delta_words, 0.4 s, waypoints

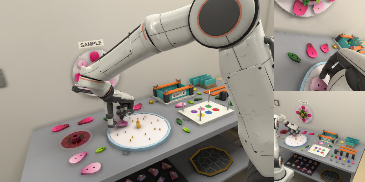R -123 394 672, 0 100 0, 44 0 90, 21, tips 24 38 155, 24 95 157, 9 64 89, -14 60 80, -31 60 73. Base. Camera 426, -4 34 94, 99 11 0

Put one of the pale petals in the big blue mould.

R left 1 down 11 tipaway 0 close 15t501515494i502486494m500500500r500500500l501500500 B500500500
